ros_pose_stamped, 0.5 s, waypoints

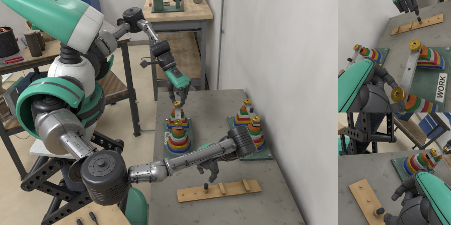R 502 -271 904, 0 0 -100, -59 81 0, 15, tips 15 26 124, 15 68 125, 6 43 74, -10 40 66, -21 39 59. L 422 60 963, -2 0 -100, -70 71 1, 14, tips 15 -26 124, 15 -64 125, 6 -45 63, -10 -43 55, -22 -42 51. Base. Camera 423 -850 1531, -3 83 -56, 100 1 -5
right_pose: {position: {x: 0.5022, y: -0.2708, z: 0.9045}, orientation: {x: -0.310, y: 0.951, z: 0.001, w: 0.002}}
right_gripper: {position: 0.0151}
right_thumb: {thumb_x: 0.0151, thumb_y: 0.0255, thumb_z: 0.1242}
right_index: {index_x: 0.0152, index_y: 0.0680, index_z: 0.1254}
right_middle: {middle_x: 0.0064, middle_y: 0.0432, middle_z: 0.0742}
right_ring: {ring_x: -0.0097, ring_y: 0.0403, ring_z: 0.0661}
right_little: {little_x: -0.0214, little_y: 0.0393, little_z: 0.0594}
left_pose: {position: {x: 0.4223, y: 0.0599, z: 0.9630}, orientation: {x: 0.380, y: -0.925, z: -0.002, w: 0.008}}
left_gripper: {position: 0.0140}
left_thumb: {thumb_x: 0.0150, thumb_y: -0.0258, thumb_z: 0.1238}
left_index: {index_x: 0.0151, index_y: -0.0644, index_z: 0.1247}
left_middle: {middle_x: 0.0062, middle_y: -0.0452, middle_z: 0.0626}
left_ring: {ring_x: -0.0102, ring_y: -0.0428, ring_z: 0.0555}
left_little: {little_x: -0.0221, little_y: -0.0419, little_z: 0.0506}
base: {forward: 0.0000, left: 0.0000, turn_left: 0.000}

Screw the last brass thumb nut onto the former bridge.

right_pose: {position: {x: 0.5019, y: -0.2711, z: 0.9043}, orientation: {x: -0.310, y: 0.951, z: 0.001, w: 0.002}}
right_gripper: {position: 0.0156}
right_thumb: {thumb_x: 0.0149, thumb_y: 0.0251, thumb_z: 0.1248}
right_index: {index_x: 0.0150, index_y: 0.0683, index_z: 0.1254}
right_middle: {middle_x: 0.0063, middle_y: 0.0433, middle_z: 0.0741}
right_ring: {ring_x: -0.0098, ring_y: 0.0403, ring_z: 0.0656}
right_little: {little_x: -0.0210, little_y: 0.0395, little_z: 0.0594}
left_pose: {position: {x: 0.4213, y: 0.0595, z: 0.9637}, orientation: {x: -0.096, y: -0.995, z: 0.000, w: 0.011}}
left_gripper: {position: 0.0000}
left_thumb: {thumb_x: 0.0159, thumb_y: -0.0415, thumb_z: 0.1198}
left_index: {index_x: 0.0175, index_y: -0.0485, index_z: 0.1196}
left_middle: {middle_x: 0.0062, middle_y: -0.0454, middle_z: 0.0627}
left_ring: {ring_x: -0.0105, ring_y: -0.0423, ring_z: 0.0558}
left_little: {little_x: -0.0217, little_y: -0.0419, little_z: 0.0505}
base: {forward: -0.0001, left: 0.0001, turn_left: 0.000}
